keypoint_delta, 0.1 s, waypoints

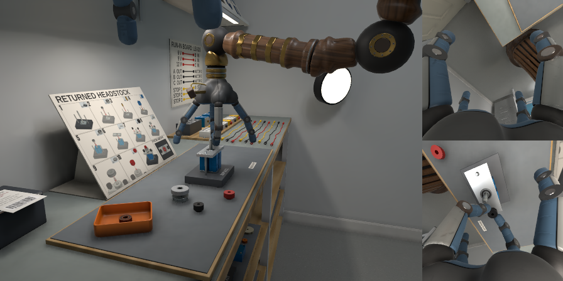R 14 198 871, 0 100 -1, -12 1 99, 19, tips 0 -19 178, 116 0 176, 0 19 178, -115 0 177. L -112 -47 249, 0 100 0, 15 0 99, 195, tips 0 110 179, 110 0 179, 0 -110 179, -110 0 179. Base. Camera 322, 0 23 97, 100 0 0

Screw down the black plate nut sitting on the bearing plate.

R500500500504499496496499504t500498500i502500499m500500500r500500500 L500500500500500500500501500 B500500500
